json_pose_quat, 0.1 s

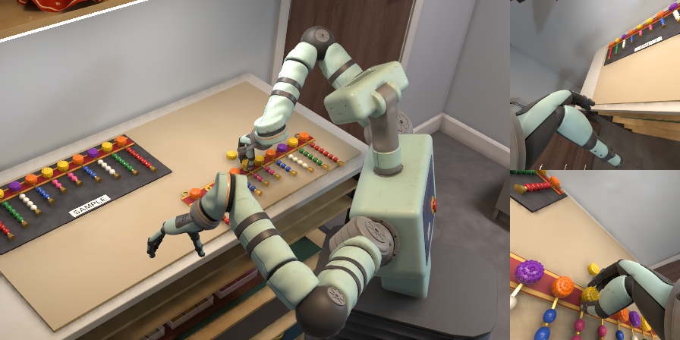R 475 -153 40, 0 0 -100, 65 -76 0, 23, tips 12 20 105, 18 55 106, 3 56 105. L 476 374 181, 0 0 -100, -96 -29 0, 81, tips 13 10 103, 18 -89 104, 3 -90 105. Base. Camera 112 1371 1227, 17 -77 -61, -96 -28 9
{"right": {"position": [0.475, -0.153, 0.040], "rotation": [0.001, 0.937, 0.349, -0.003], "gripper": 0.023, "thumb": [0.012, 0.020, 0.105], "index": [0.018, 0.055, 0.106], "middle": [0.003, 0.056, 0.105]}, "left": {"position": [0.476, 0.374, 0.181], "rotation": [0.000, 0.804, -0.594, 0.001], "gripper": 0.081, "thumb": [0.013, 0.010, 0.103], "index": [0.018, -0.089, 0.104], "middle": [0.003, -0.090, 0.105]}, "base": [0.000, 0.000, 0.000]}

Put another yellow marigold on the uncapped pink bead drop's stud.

{"right": {"position": [0.475, -0.154, 0.039], "rotation": [0.001, 0.937, 0.349, -0.002], "gripper": 0.008, "thumb": [0.013, 0.030, 0.102], "index": [0.017, 0.047, 0.104], "middle": [0.003, 0.054, 0.104]}}
